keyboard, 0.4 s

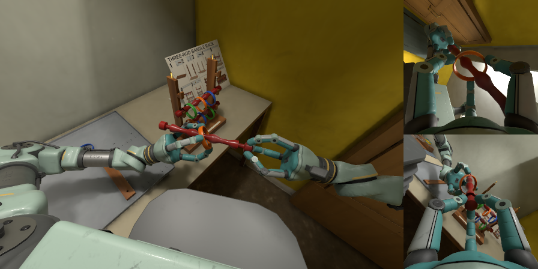R 126 304 222, -94 -6 33, 34 -25 91, 19, tips 0 -16 146, 14 9 146, -17 10 146. L 2 311 264, 91 -41 4, -11 -15 98, 63, tips 0 38 146, 35 -20 147, -34 -20 146. Base. Head 12 48. Camera 553, 0 75 67, 100 0 0

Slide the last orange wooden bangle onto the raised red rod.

R> x15 L> d42 f7 s13 e10 j2 x15
